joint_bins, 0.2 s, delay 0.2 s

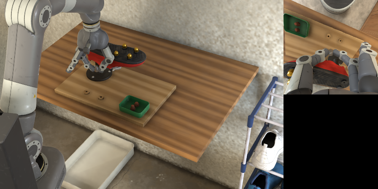R joints 24 17 15 103 -25 71 -114, 560 -101 150, 0 0 -100, 4 100 0, 10, tips 0 -17 174, 30 102 174, 0 16 176, -30 96 176. Torso joints 683. Camera -824 -575 1211, 75 17 -64, 19 -98 -3

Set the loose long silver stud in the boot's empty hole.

126 133 133 110 118 146 96 0 128 128 128 128 128 128 128 128 128 128 128 128 128
